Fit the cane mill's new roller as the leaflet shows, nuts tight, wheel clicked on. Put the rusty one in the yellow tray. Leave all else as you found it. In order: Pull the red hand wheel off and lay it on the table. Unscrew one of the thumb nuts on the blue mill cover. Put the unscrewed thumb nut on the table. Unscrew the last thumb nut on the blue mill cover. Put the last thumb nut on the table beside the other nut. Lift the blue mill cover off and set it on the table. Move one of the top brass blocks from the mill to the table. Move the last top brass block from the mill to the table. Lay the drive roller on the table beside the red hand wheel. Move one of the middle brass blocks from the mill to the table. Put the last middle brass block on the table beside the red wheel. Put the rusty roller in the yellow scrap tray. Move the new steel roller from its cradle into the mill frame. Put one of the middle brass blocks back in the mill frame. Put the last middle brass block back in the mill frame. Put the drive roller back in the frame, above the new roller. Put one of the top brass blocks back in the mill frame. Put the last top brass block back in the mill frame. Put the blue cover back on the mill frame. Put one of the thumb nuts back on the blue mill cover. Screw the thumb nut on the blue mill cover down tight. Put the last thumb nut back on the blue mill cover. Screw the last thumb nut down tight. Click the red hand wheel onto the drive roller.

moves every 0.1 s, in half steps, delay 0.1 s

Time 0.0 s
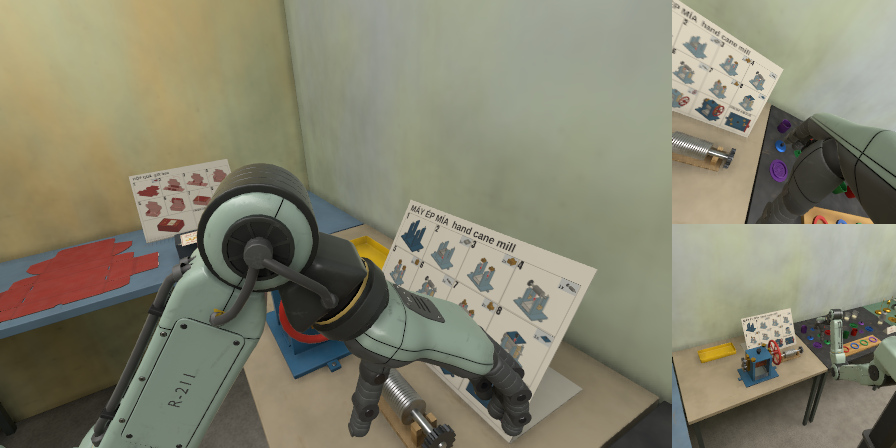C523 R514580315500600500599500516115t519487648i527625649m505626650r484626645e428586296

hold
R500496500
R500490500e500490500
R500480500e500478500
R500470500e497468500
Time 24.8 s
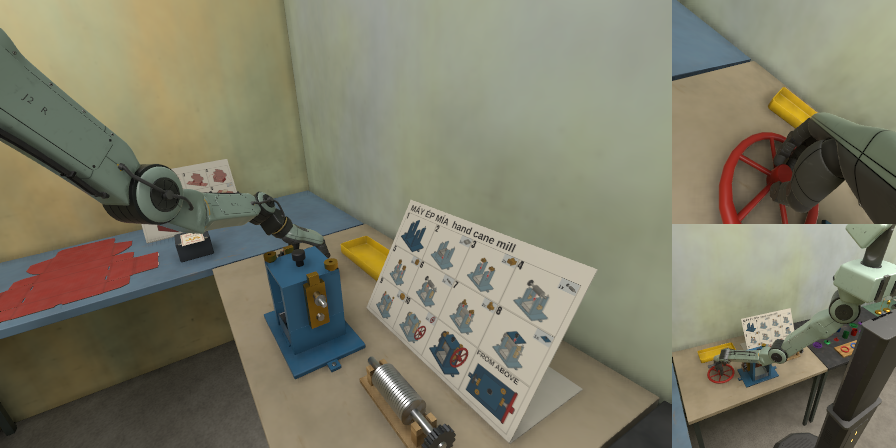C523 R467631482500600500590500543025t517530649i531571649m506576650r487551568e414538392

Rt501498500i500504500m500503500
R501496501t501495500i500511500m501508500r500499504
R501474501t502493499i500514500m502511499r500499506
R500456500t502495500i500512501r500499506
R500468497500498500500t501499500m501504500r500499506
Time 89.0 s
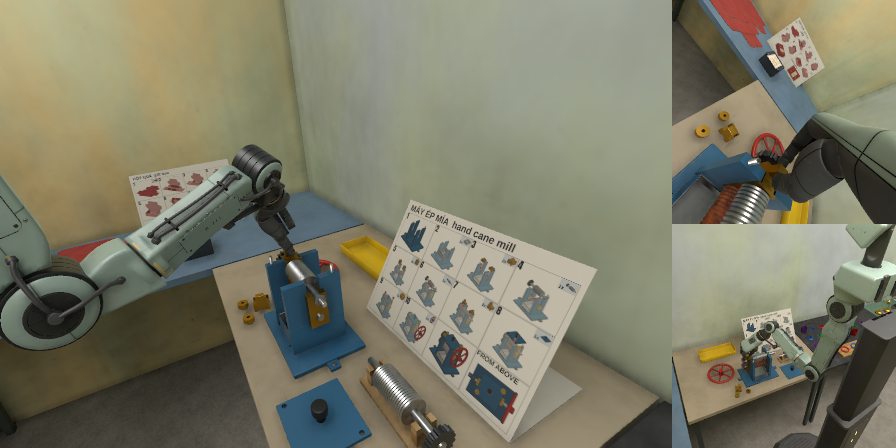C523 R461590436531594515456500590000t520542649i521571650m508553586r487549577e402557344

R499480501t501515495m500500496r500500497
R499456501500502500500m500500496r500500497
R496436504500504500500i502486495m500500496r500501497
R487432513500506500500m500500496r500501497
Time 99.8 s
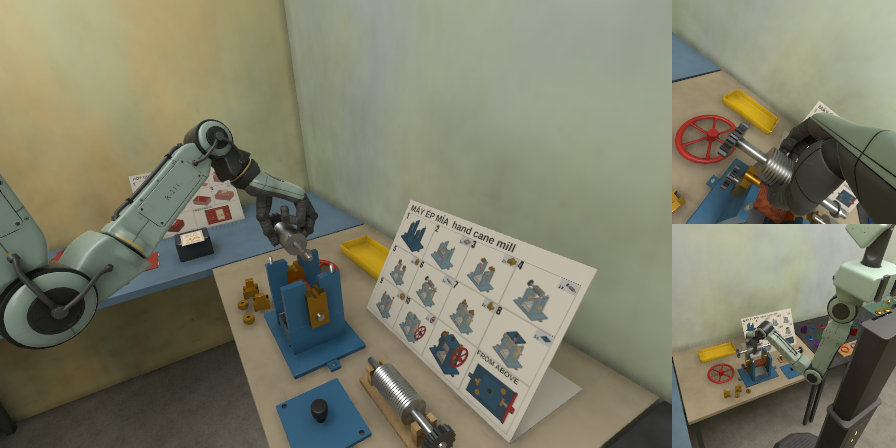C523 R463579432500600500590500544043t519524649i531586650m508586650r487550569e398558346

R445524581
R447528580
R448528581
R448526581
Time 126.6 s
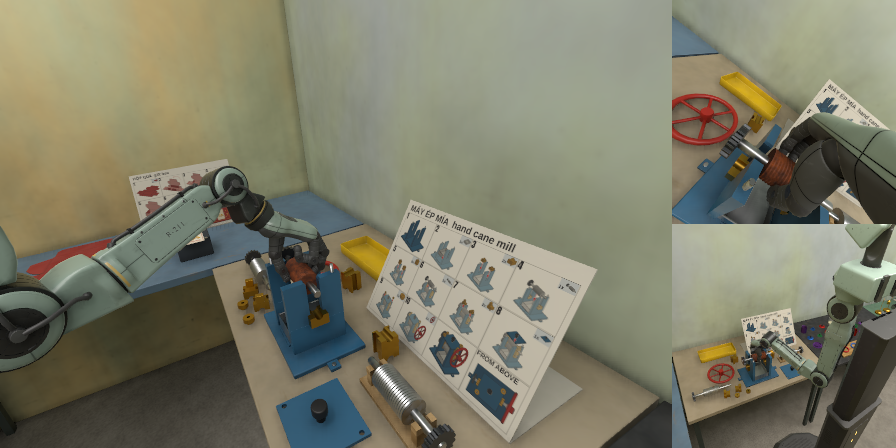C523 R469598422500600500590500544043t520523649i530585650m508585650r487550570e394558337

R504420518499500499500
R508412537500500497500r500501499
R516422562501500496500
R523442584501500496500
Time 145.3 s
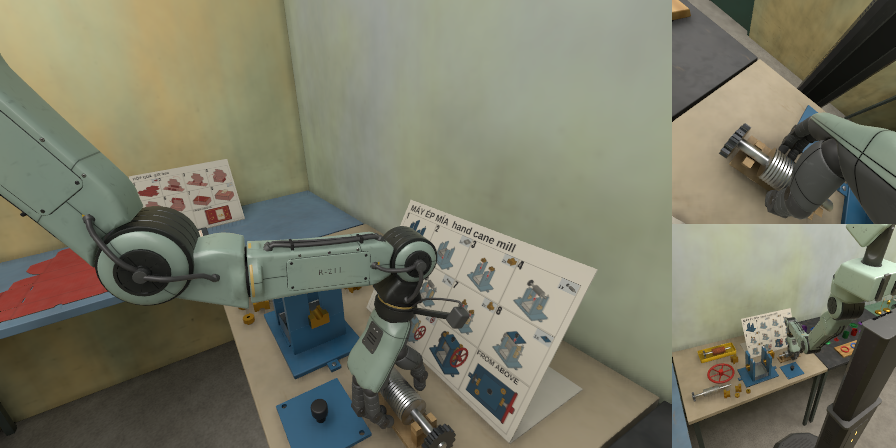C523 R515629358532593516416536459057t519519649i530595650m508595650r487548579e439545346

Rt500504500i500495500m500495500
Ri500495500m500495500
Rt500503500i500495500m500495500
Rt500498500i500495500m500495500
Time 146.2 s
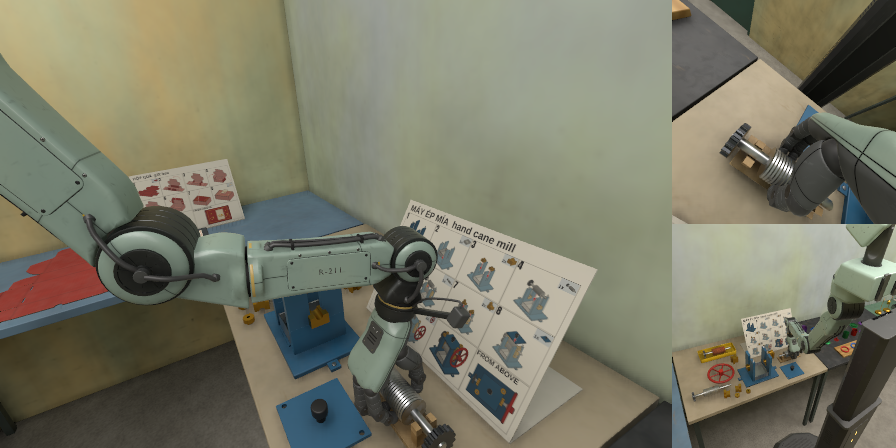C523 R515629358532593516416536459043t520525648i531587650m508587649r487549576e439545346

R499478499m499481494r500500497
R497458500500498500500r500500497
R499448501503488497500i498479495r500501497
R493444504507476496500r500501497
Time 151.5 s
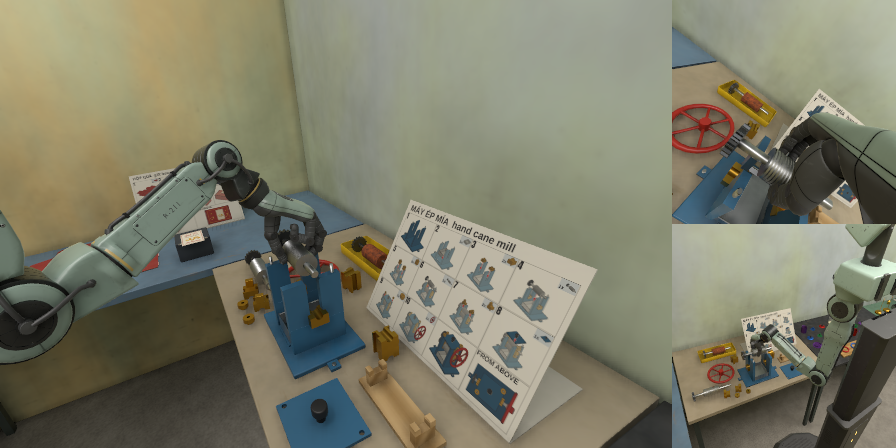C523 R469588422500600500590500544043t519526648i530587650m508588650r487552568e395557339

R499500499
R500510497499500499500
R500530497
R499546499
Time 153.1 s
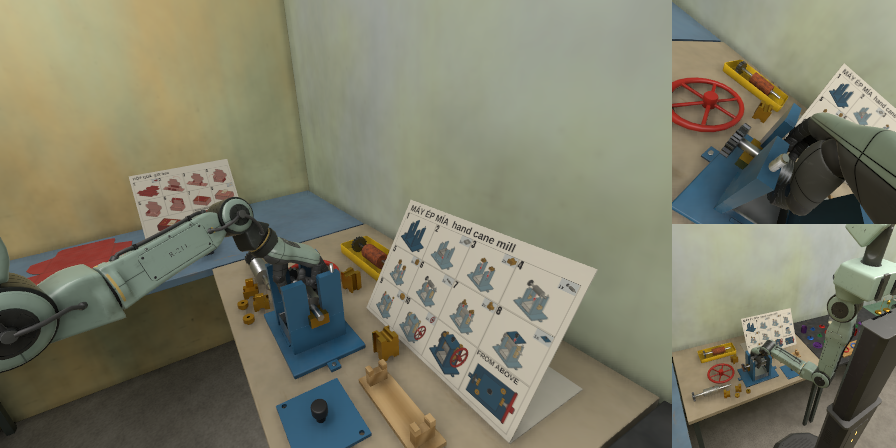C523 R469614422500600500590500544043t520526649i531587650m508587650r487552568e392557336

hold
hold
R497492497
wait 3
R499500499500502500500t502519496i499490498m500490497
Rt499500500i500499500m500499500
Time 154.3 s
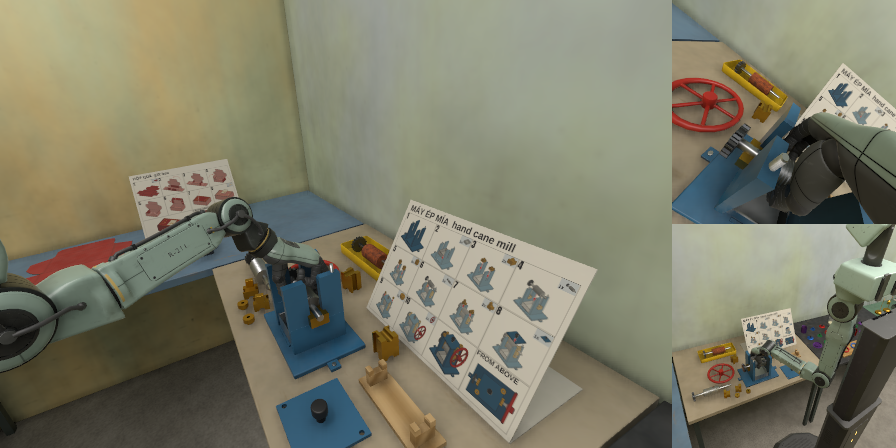C523 R469614422501600500590500543047t519523649i531589650m508589650r487552568e392557335

Rt500496500i500505500m500504500r500500501
R500496500t500491499i500508499m500508499r500498505
R500474500t500493499m500508499r500499506
R500450500t500497500i500502500m500503500r500499506
R499430501499498499500i500499500m500499500r500499506
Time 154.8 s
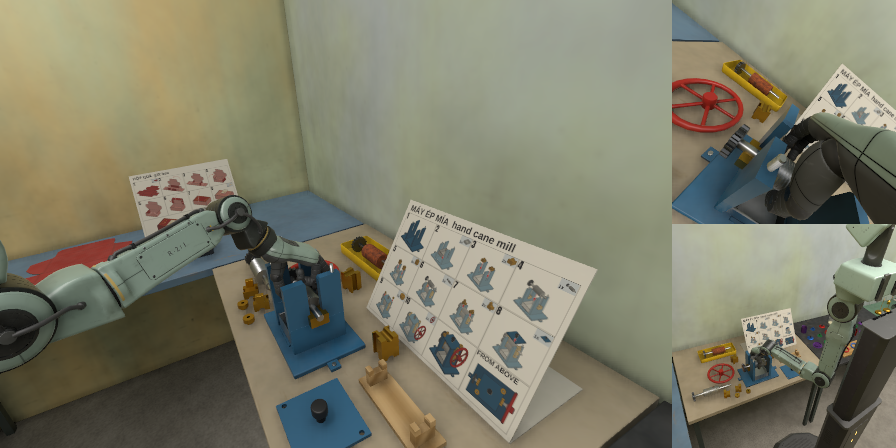C523 R469612422500600500590500543062t519516648i531597650m508597650r487551572e392557335

R500418503496496499500m500497500r500498505
R506406509493494496500t500501500i500499500r500498504
R511402517492492494500m500499500
R522412537489490494500
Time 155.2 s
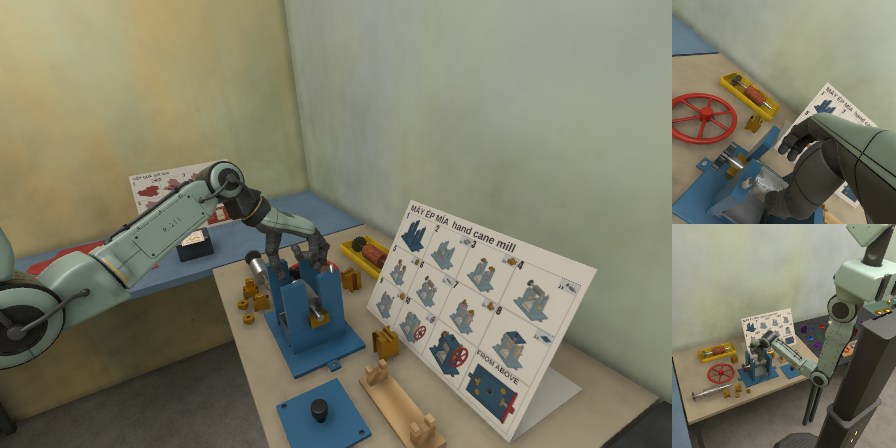C523 R469594422503600498589499545060t519516649i531596650m508595650r487549578e394557338

R536432557487490496500
R550474574489490494500
R558510583492490494500
R558526583493492496500
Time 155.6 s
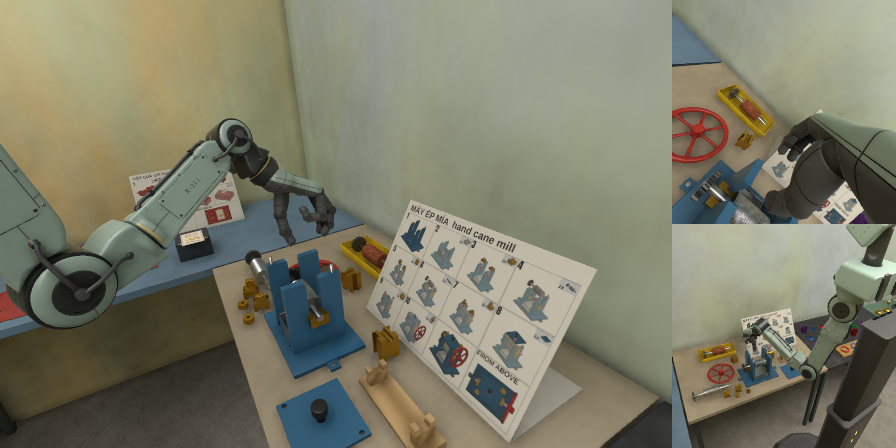C523 R476581433508599490585499552059t519517648i531595650m508595650r487548579e404555353

R557528584493494496500
R554534581494492494500
R551542576496492493500
R542562560494492491500
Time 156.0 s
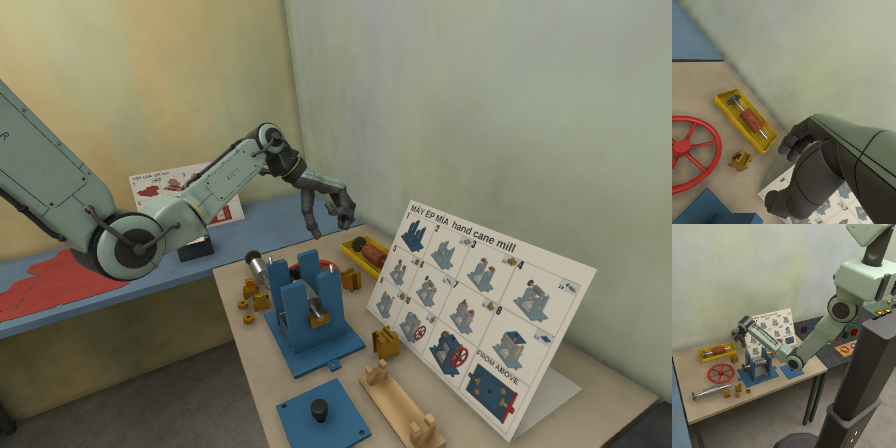C523 R489587452511598484582500557059t519517648i531595650m508595650r487548579e415549370

R529580544493492493500
R517592529494492494500
R510596519496492493500
R503588509497492494500
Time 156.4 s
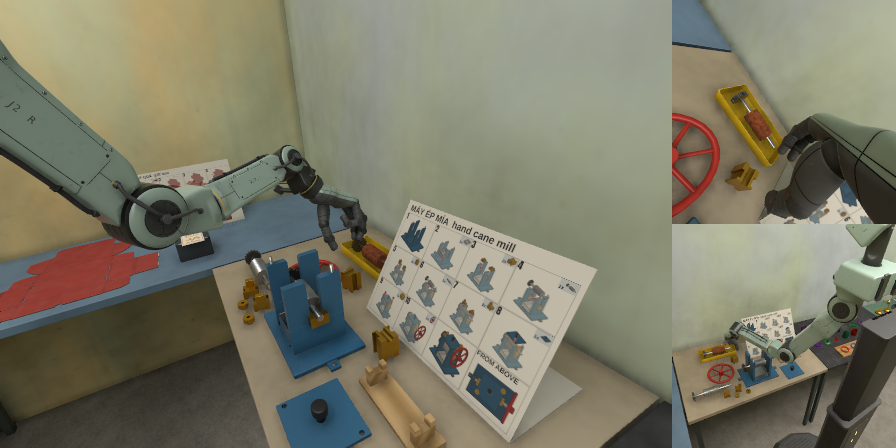C523 R496603462516596478579501561059t519517648i531595650m508595650r487548579e420543380

R500568503499494496500
R500542500500496497500
hold
R499502499
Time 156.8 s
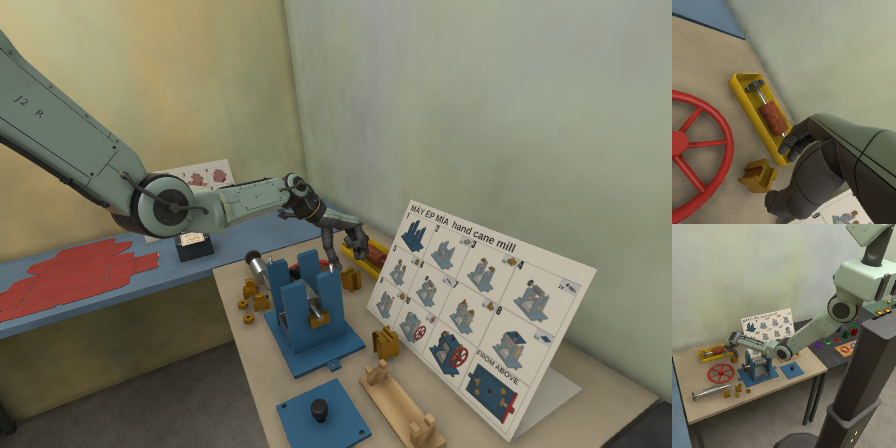C523 R497618463520595476576501565059t519517648i531595650m508595650r487548579e422540383

hold
hold
hold
R501500501
R503502503
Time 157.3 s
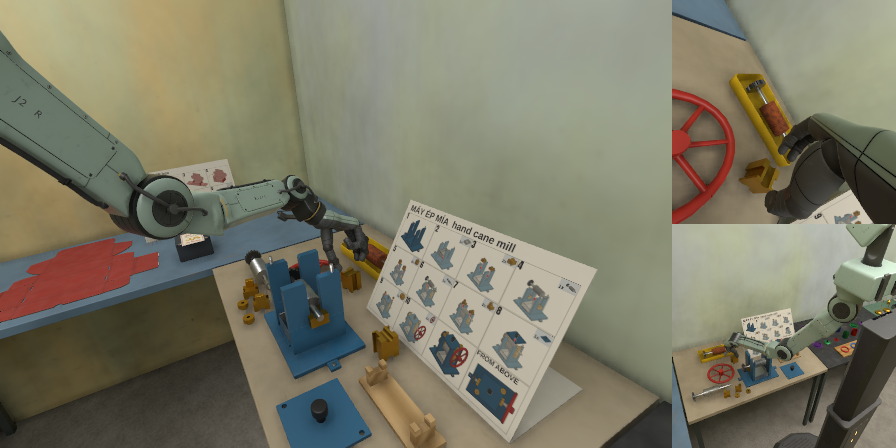C523 R497618463520595477576500565059t519517648i531595650m508595650r487548579e421541382

hold
R501500499
hold
hold
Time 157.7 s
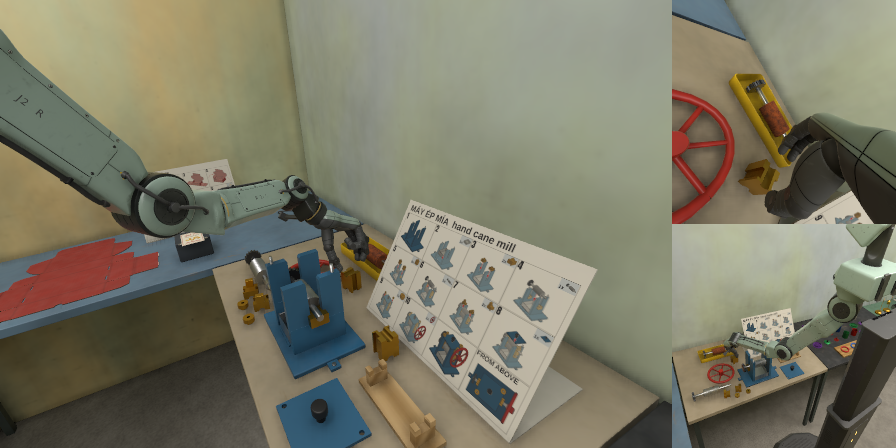C523 R497618463520595477576500565059t519517648i531595650m508595650r487548579e422540383

R500520500499500499500
R500542500
R499548501
R499540501
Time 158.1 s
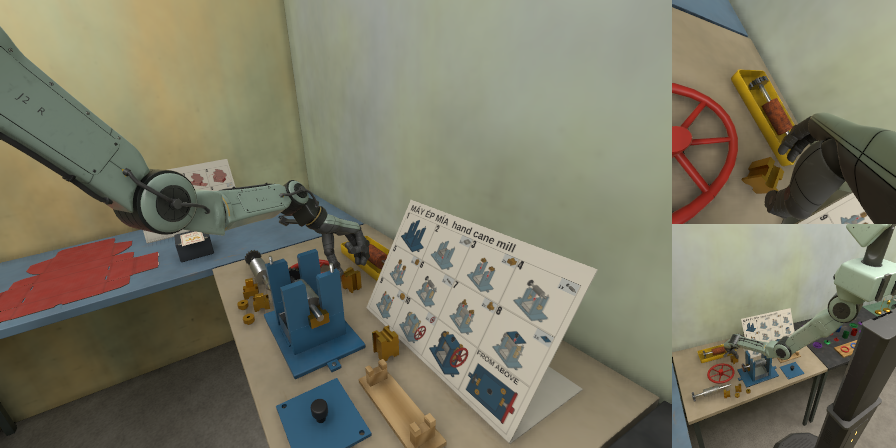C523 R498623463521595476576500565059t519517648i531595650m508595650r487548579e423539385

R499522499
hold
hold
R500500500
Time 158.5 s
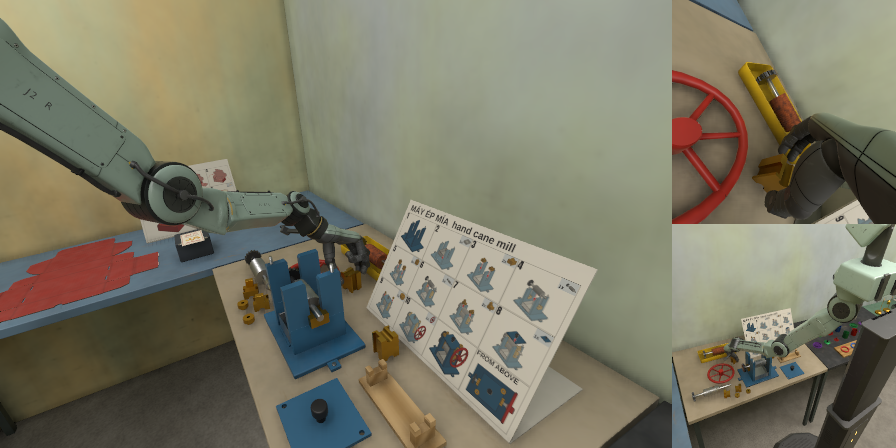C523 R497629463521595476576500565059t519517648i531595650m508595650r487548579e424537387

hold
R501500501
Rt500501500i500498500m500498500
Rt500505500i500495500m500495500
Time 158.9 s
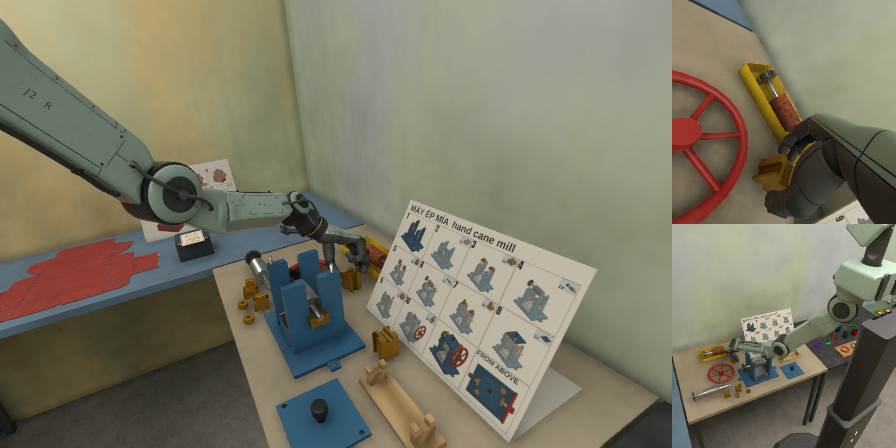C523 R497629463521595476576500565059t519517648i531595650m508595650r487548579e424537387

hold
Rt500504500i500495500m500495500
Rt500504500i500495500m500495500
Ri500495500m500495500
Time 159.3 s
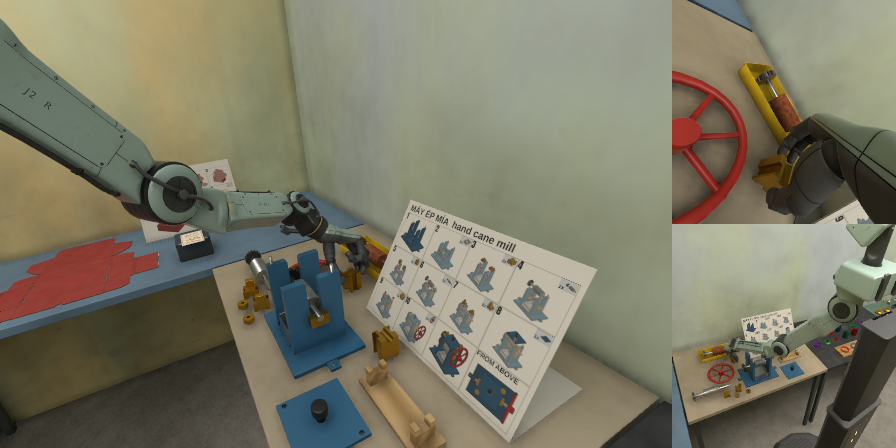C523 R497628463521595476576500565050t520521649i531590650m508590650r487548579e424537387

Rt500504500i500495500m500495500
Rt500504500i500495500m500495500
Rt500504500i500495500m500495500
Rt500504500i500495500m500495500
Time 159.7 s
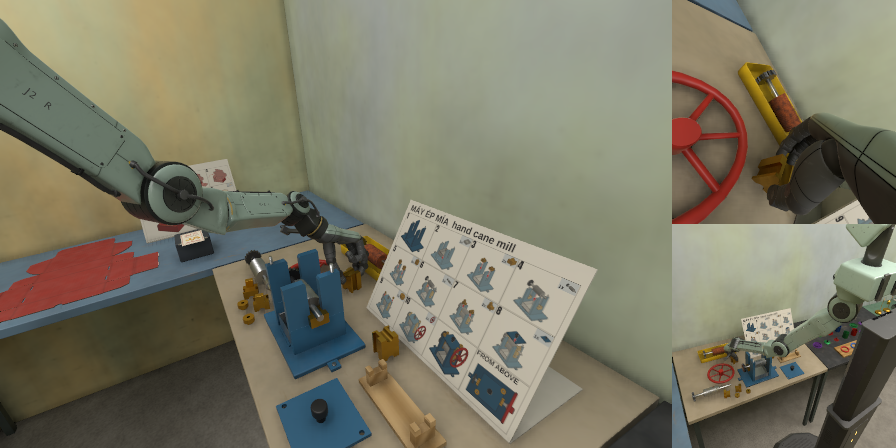C523 R497628463521595476576500565039t520526649i531584650m508583650r487548579e424537387

Rt500504500i500495500m500499500
Rt500504499i499498499m500498499
Rt501514497i499494498m500494497r500500498
Rt502523494i498490497m500489496r500500496
R500496500t502524494i499488497m499488496
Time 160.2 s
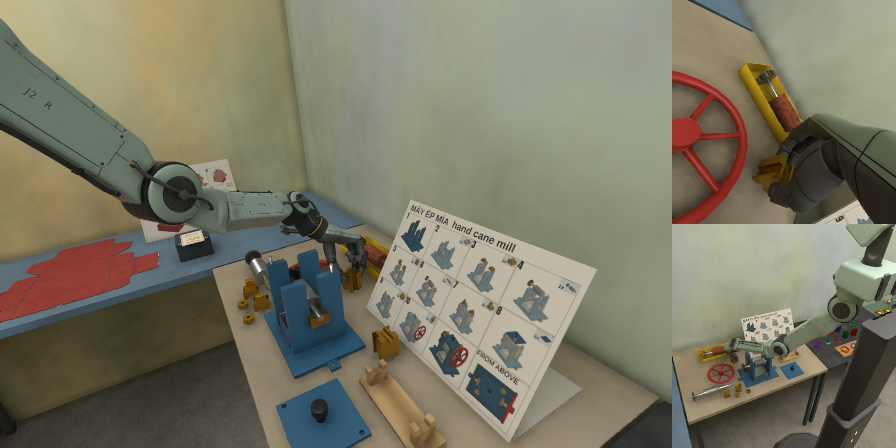C523 R497629463521595476576500565033t520529648i531581650m508581649r487548578e424537387

R500474500500494500500t502524493i499487497m499488496r500500496
R500448500500486500500r500500497
R499430499500478500500m500488496r500500497
R494424497500474500500r500501497
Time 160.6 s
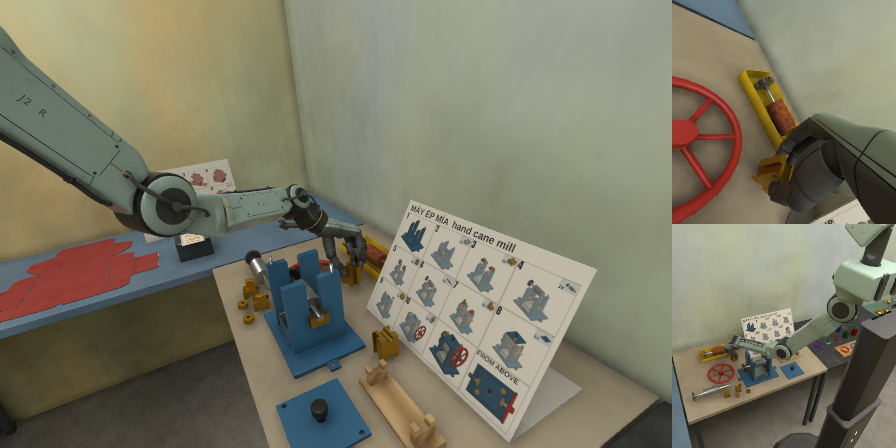C523 R497622463522595478571500570031t520530648i531580650m508580650r487548573e422540383

R494422494500470500500
R494416494500466500500r500501497
R492412491500462500500
R486412488500462500500r500501497
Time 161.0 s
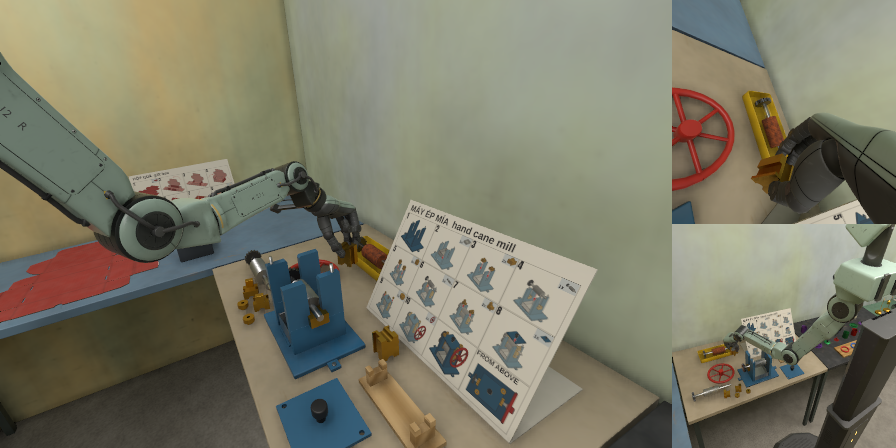C523 R496605462527595484552500585031t520530648i531580650m509580650r487550570e419546374

R480418483499462501500
R473426476499462501500
R462436467500462503500r500502499
R448450455500462503500
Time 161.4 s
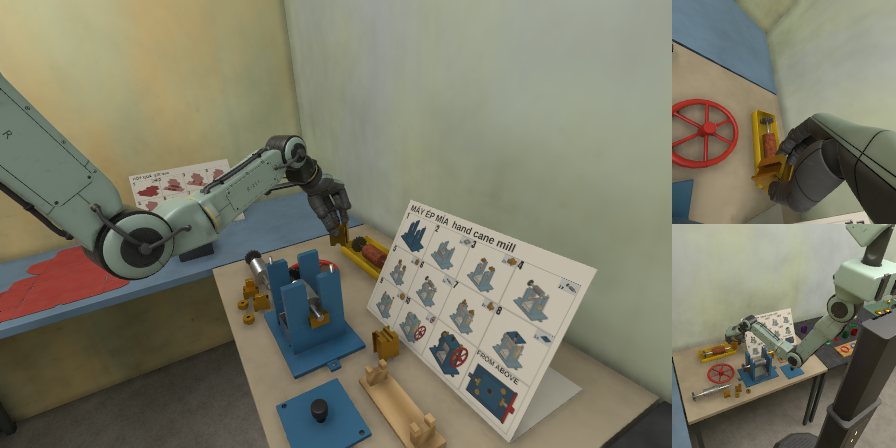C523 R491588458531595492525500597031t520530648i531580650m509580650r487550568e418549367

R437460444499462501500
R433464440500462500500
R430466440499462501500
R432470441499462501500
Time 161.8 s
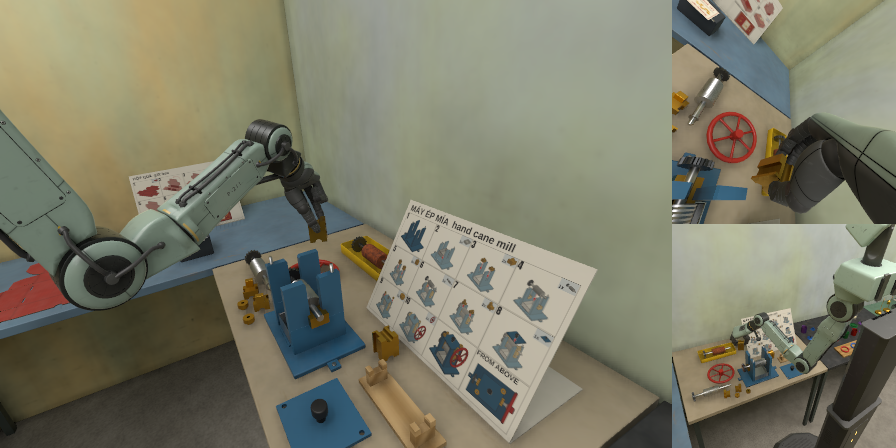C523 R477580446532595502496499600031t520530648i531580650m509580650r487552567e411553357

R439478445499462501500
R448496453497462503500
R461514465497466503500
R478526480497472503500
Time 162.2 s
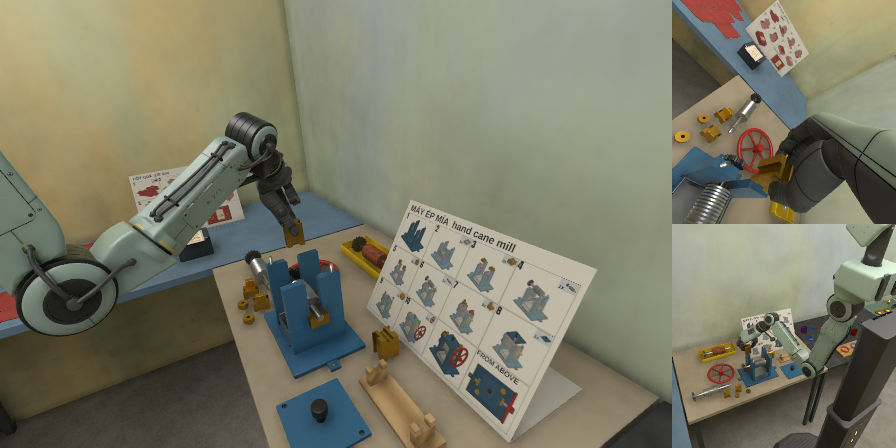C523 R465577436531595511467500594031t520530648i531580650m509580650r487552567e405556348

R490528490500480503500
hold
R500502500499498501500
hold
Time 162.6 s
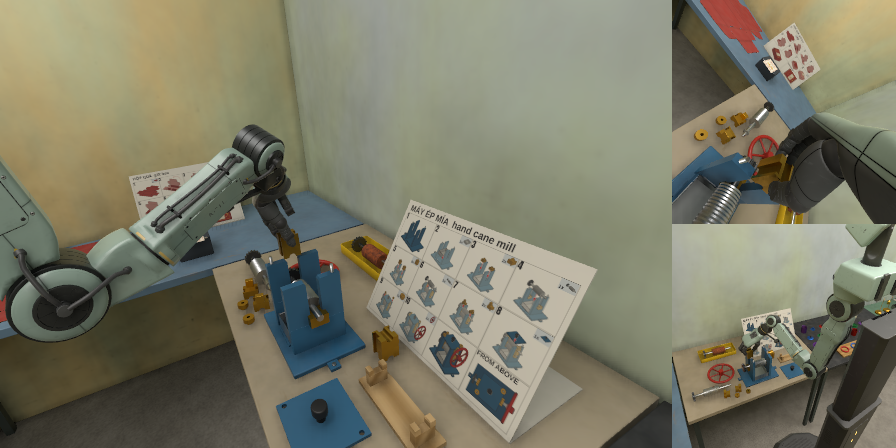C523 R463582434528595514456499590031t520530648i531580650m509580650r487552567e404556346

hold
hold
R500498497503500500500
R500502497
R500508497503500500500
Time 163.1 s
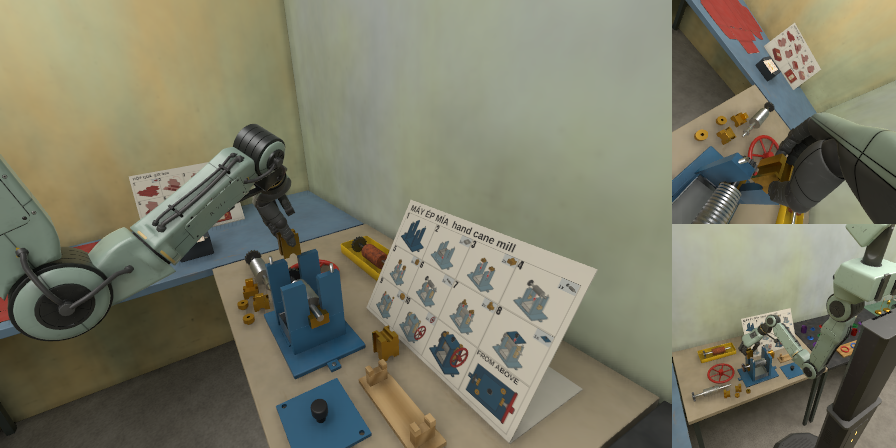C523 R463582434528595515456499590031t520530648i531580650m509580650r487552567e404556346

R500512497
R497518497
R499526499
R499540499
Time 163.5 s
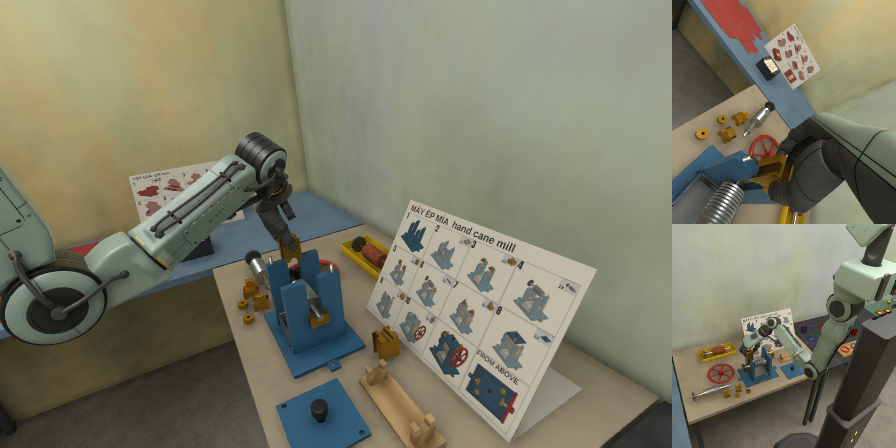C523 R463585434528595516456498590031t520530648i531580650m509580650r487552567e403556345

R499550499
R499554499
R499552499
R499540499
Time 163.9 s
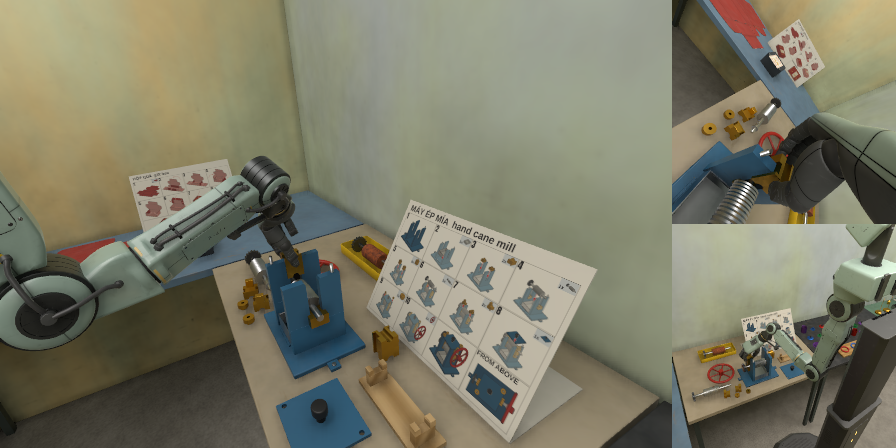C523 R463597434528595516456498590031t520530648i531580650m509580650r487552567e401557343

R499526499
R499512499
hold
hold
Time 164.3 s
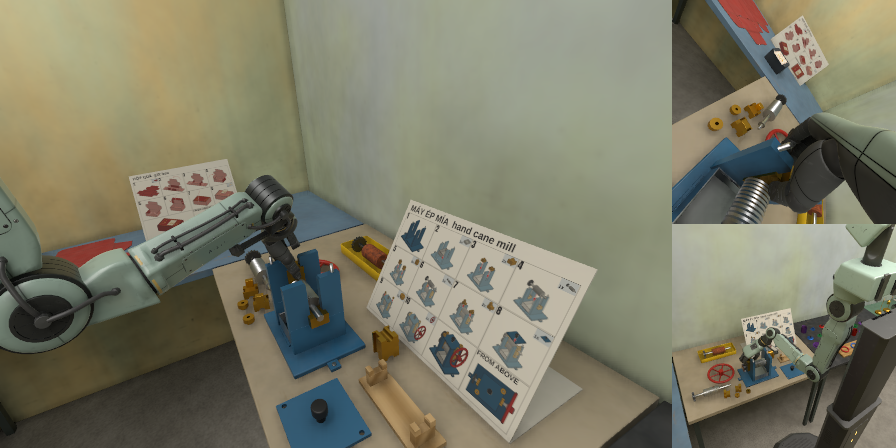C523 R463603433528595516456498590031t520530648i531580650m509580650r487552567e400557342

hold
R500502500t501512498i499493499m499493498
Rt500501500i500500501m500499500
Rt500499500i500501500m500501500
hold
Rt500500499i500501499m500501499
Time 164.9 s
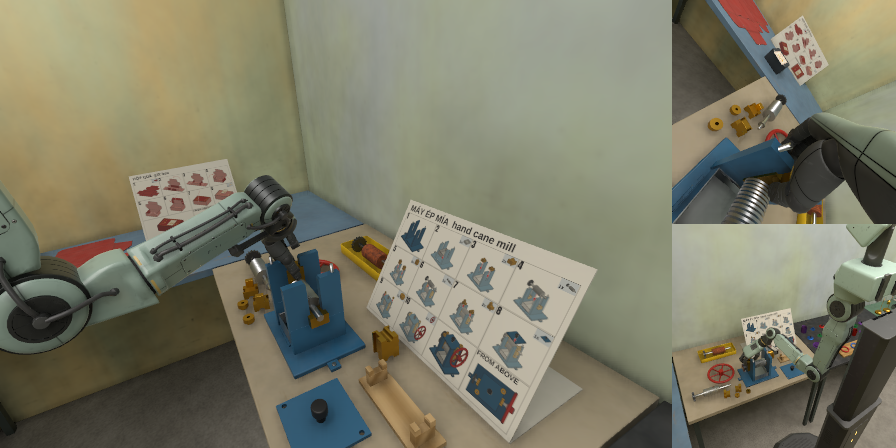C523 R462603433528595516456498590034t520528649i532581651m509581650r487552567e400557342

Rt500499500i500501500m500501500
Rt500496500i500505500m500505500r500500501
R500494500t500491500i500509500m500509500r500498505
R500474500t500490501i499511500m500511500r500496508
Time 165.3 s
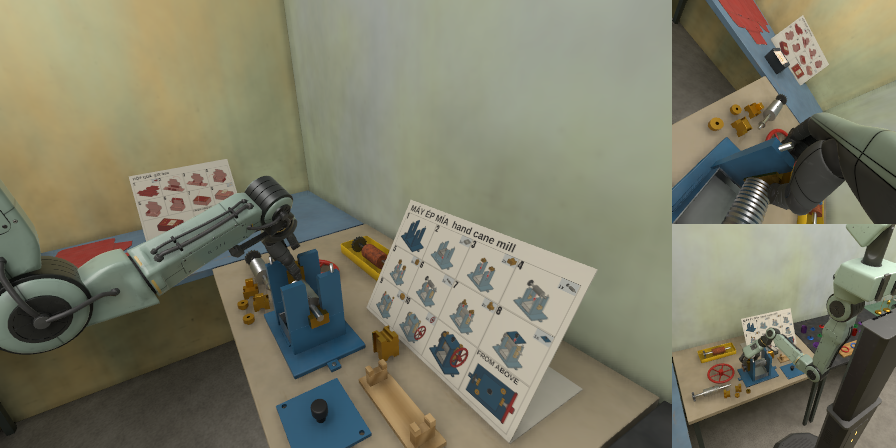C523 R463604433528595516456498590038t520526648i532583650m509583650r487552567e400557342

R503448500i499509500m500509500r500497508
R510426493t500497500r500499507
R521416485r500500505
R546430467
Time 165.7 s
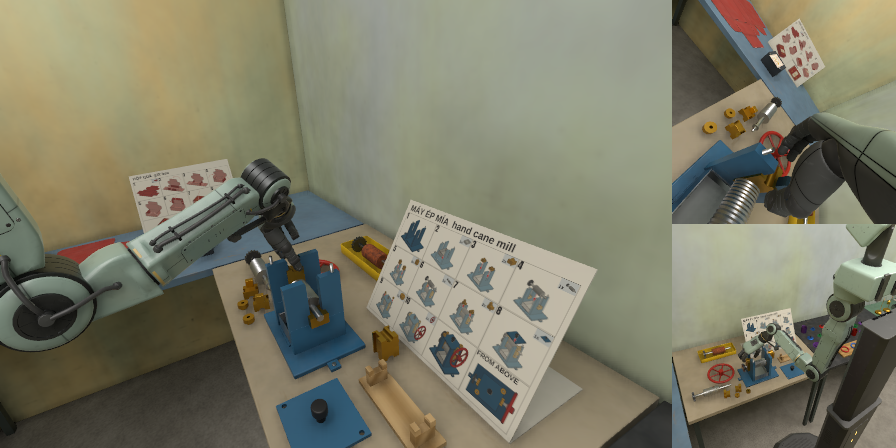C523 R463593433528595516456498590059t520517649i531595650m509595650r487549576e402557343

R567452449
R582476438
R587492435497502500500
R587496435
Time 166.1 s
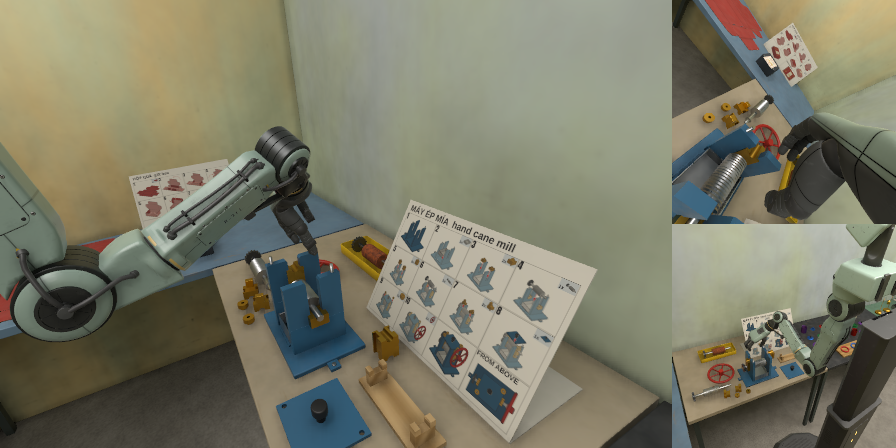C523 R476582423528595517456498590060t520517648i531595650m509596650r487549579e409555346

R587498435
R587500435
R584504438497502500500
R576530443
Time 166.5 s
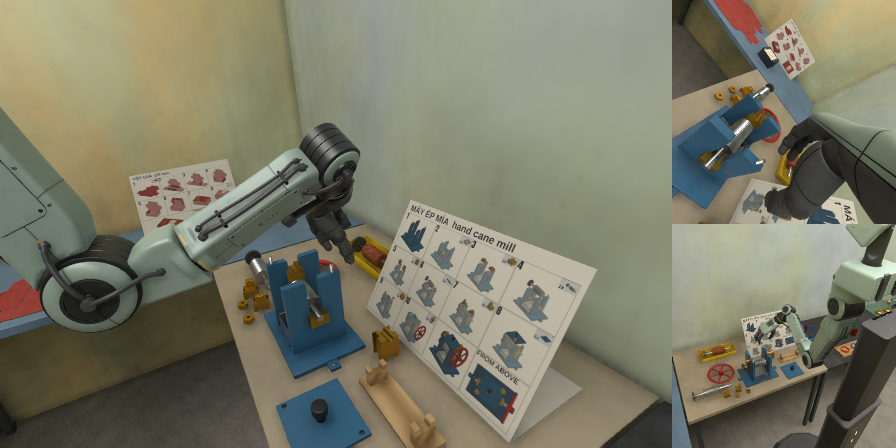C523 R495582409528595516456498590060t520517648i531595650m509596650r487549579e421553346

R563560453497502500500
R544582465
R529596478
R516604487497502497500
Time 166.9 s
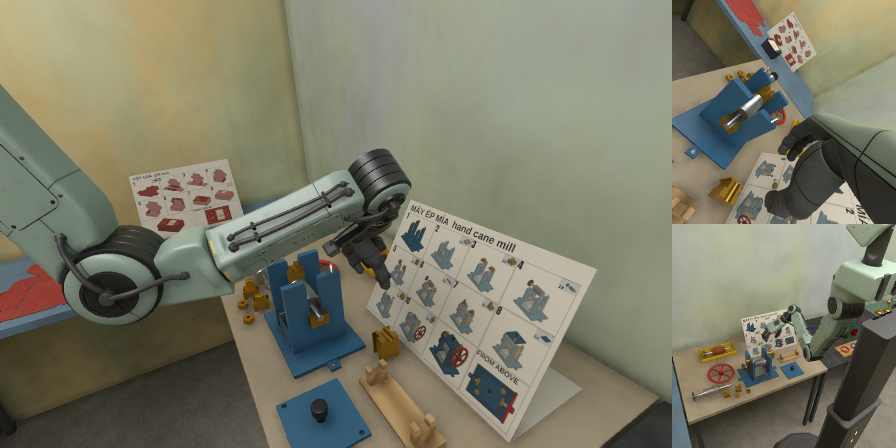C523 R510593398527595515457498590060t520517648i531595650m509596650r487549579e429550344

R509602494
R503586497499502499500
R499562499
R497532500
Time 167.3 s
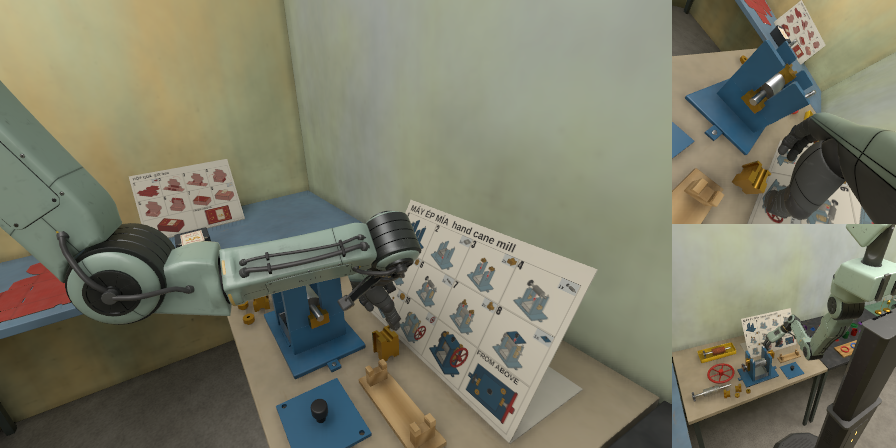C523 R512614396528595513458499591060t520517648i531595650m509596650r487549579e431549344

R499510501
hold
hold
R499522501
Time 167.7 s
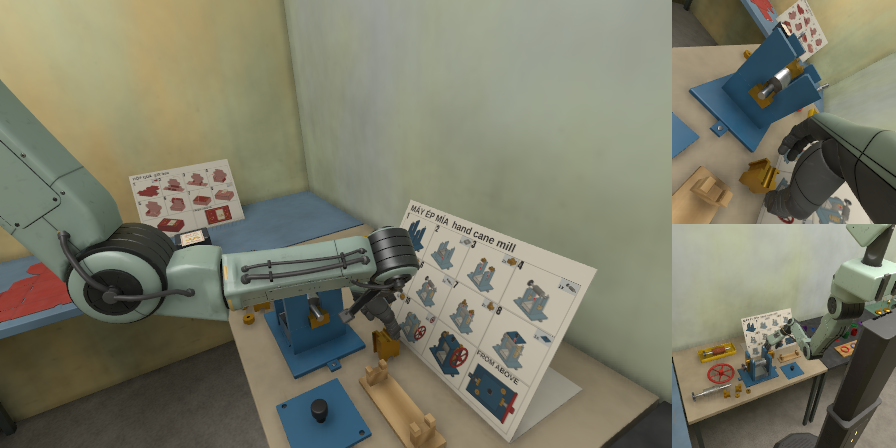C523 R512618396528595513458500591060t520517648i531595650m509596650r487549579e431549344

R499542504500498500500
R497548503
R500540500
R500522500
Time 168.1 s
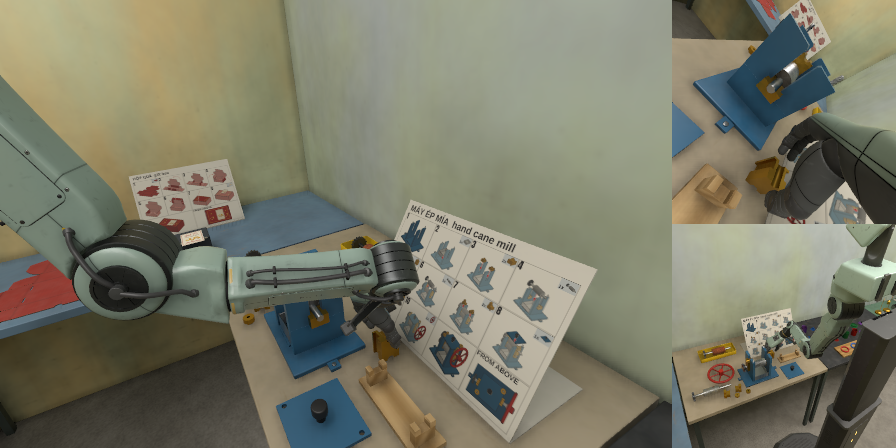C523 R512626397528595513457500590060t520517648i531595650m509596650r487549579e433549344

hold
hold
hold
hold
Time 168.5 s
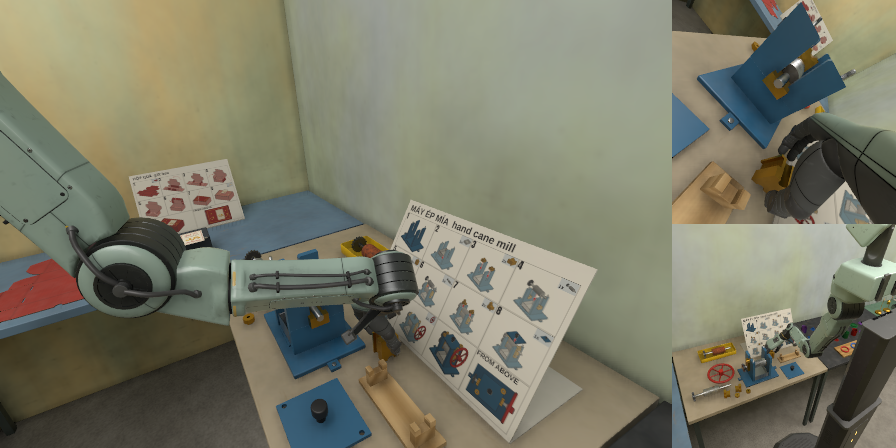C523 R512628397528595513457500591060t520517648i531595650m509596650r487549579e433548345

Rt500504500i500496500m500496500
Rt500505500i500495500m500495500
Rt500505500i500495500m500495500
R500500500t500504500i500494500m500495500
Rt500503500i500494500m500495500
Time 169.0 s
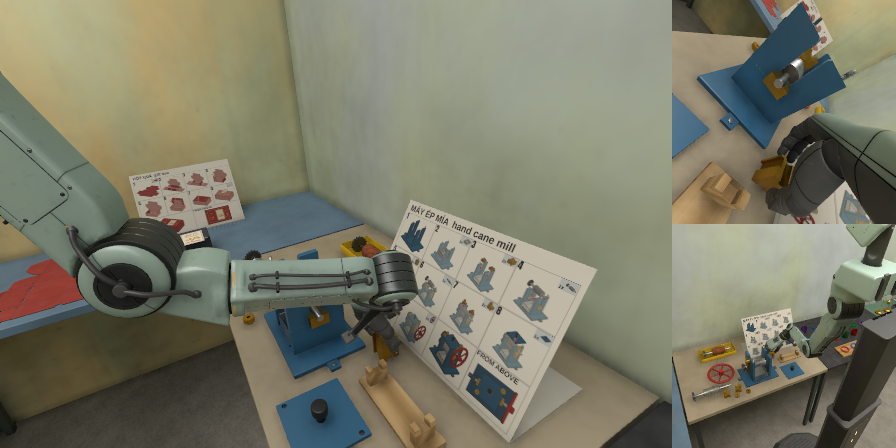C523 R512628397528595513458500591051t520521648i531591650m509591650r487549579e433548345

Rt500503500i500494500m500495500
Rt500503500i500494500m500495500
Rt499504500i500494500m500495500
Ri500494500m500495500
